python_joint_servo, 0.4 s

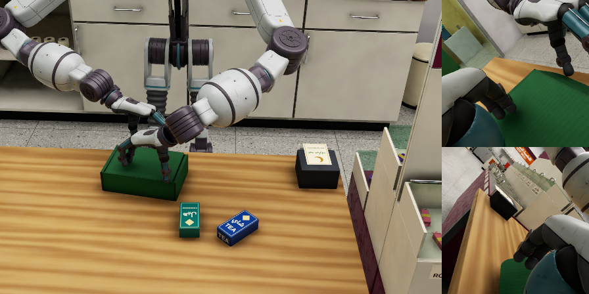R joints 47 54 -66 119 63 -23 -27, 524 -39 71, 32 31 -90, 20 90 39, 92, tips 21 2 153, 30 114 154, 6 114 155. L joints 78 24 -79 70 113 -70 -81, 691 -40 94, -4 -13 -99, 43 89 -14, 118, tips 14 18 149, 30 -120 155, 6 -121 154. Torso joints 539. Base. Camera 2080 185 1152, -82 0 -58, -2 100 2
right.servo_j([0.813, 0.948, -1.154, 2.071, 1.093, -0.396, -0.479])
right.gripper.move(0.092)
right.move_thumb(0.021, 0.002, 0.153)
right.move_index(0.030, 0.114, 0.154)
right.move_middle(0.006, 0.114, 0.155)
left.servo_j([1.365, 0.414, -1.374, 1.224, 1.964, -1.220, -1.422])
left.gripper.move(0.118)
left.move_thumb(0.014, 0.018, 0.149)
left.move_index(0.030, -0.120, 0.155)
left.move_middle(0.006, -0.121, 0.154)
torso.move(0.539)
base.move(0.000, 0.000, 0.000)

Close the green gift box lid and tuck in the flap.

right.servo_j([0.756, 0.962, -1.114, 2.141, 0.996, -0.420, -0.400])
right.move_thumb(0.020, 0.002, 0.153)
left.servo_j([1.361, 0.418, -1.359, 1.231, 1.975, -1.229, -1.421])
left.gripper.move(0.104)
left.move_thumb(0.024, 0.003, 0.153)
